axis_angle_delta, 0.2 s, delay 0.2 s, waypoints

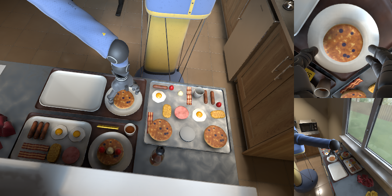R 595 -297 60, -1 1 -100, -57 82 2, 127, tips 0 -76 177, 15 74 178, -15 74 178. Base. Camera 1115 -228 938, -51 6 -86, -1 100 7

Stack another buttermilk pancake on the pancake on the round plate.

position: 5.3 6.1 4.3; rotation: 0.07 1.00 -0.04 0.3; gripper: 13.2; thumb: 0.0 -0.2 0.0; index: 0.0 0.2 0.0; middle: 0.0 0.2 0.0
base: 0.0 0.0 0.0
